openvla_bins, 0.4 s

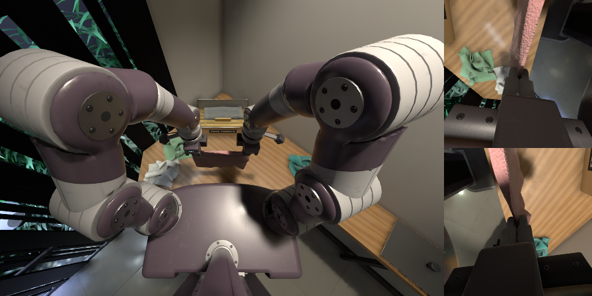R 94 15 640, -1 44 90, 0 -90 44, 6. L -96 17 640, 1 45 90, -1 90 -45, 5. Base. Head 0 63. Camera 1662, 0 -45 -89

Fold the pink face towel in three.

128 145 144 128 128 128 20 129 146 144 128 128 128 10 128 128 128 128 128
